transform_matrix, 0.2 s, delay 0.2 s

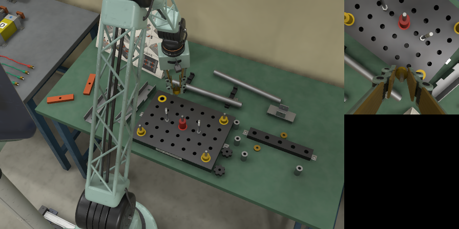R 668 -129 124, 0 -2 -100, -19 98 -2, 29. Base. Camera -335 -282 1368, 57 10 -82, 12 -99 -4
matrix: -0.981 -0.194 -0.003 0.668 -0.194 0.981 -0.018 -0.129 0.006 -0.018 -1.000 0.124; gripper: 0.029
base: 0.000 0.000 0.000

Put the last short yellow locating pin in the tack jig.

matrix: -0.981 -0.195 0.000 0.677 -0.195 0.981 -0.001 -0.063 0.001 -0.001 -1.000 0.091; gripper: 0.019
